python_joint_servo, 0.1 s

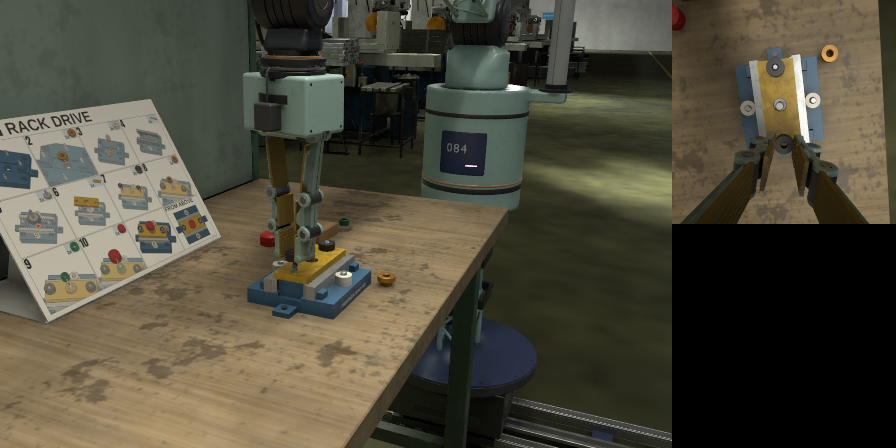R joints 1 67 53 0 60 -167, 1076 -25 101, 0 0 -100, 25 97 0, 25. Torso joints 235. Base. Camera 1848 387 401, -87 -39 -30, -41 91 1
arm.servo_j([0.023, 1.171, 0.922, -0.002, 1.048, -2.911])
arm.gripper.move(0.025)
torso.move(0.235)
base.move(0.000, 0.000, 0.000)

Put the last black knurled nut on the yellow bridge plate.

arm.servo_j([0.023, 1.174, 0.921, -0.002, 1.046, -2.911])
arm.gripper.move(0.016)
